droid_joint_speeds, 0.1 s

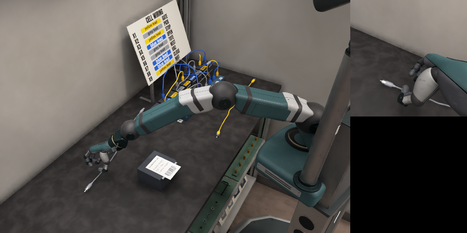R joints -50 66 55 14 39, 552 636 58, -14 42 -90, 94 34 2, 17, tips 17 24 107, 17 69 108, 7 43 74. Torso joints 659. Base. Camera -303 957 1027, 59 -51 -63, -66 -76 0

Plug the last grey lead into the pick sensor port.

[-0.03, 0.14, -0.17, 0.03, 0.06, 0.82, 0.000, 0.000, 0.000, 0.000, 0.000, 0.000, 0.000, 0.000, 0.000, 0.000, 0.000, 0.000, 0.00]
